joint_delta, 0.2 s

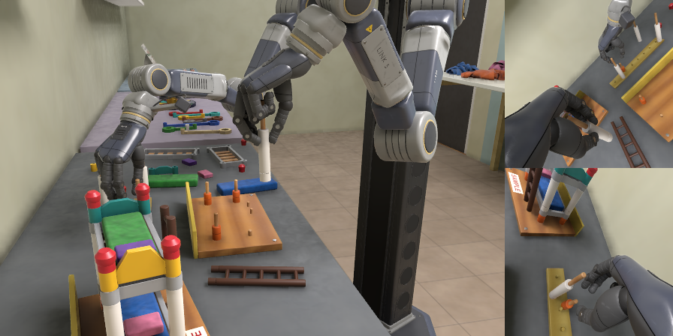R joints -7 47 -9 54 16 -64 -17, 663 -48 105, 0 0 -100, 87 49 0, 26, tips 15 26 124, 24 67 126, 7 68 125, -10 40 66, -22 39 59. L joints 23 43 -13 97 37 -107 -26, 523 220 255, 0 1 -100, -81 58 0, 9, tips 14 -35 124, 23 -59 125, 5 -60 125, -10 -43 56, -22 -42 50. Torso joints 580. Base. Camera 929 761 426, -55 -78 -32, -82 58 -1

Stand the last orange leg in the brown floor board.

R499492500483501524495499t500500500i500499500m500500500r500500500l501500499 L500500500500500500500491t502483494i499510496m500509496r500501500l500500500 B500500500
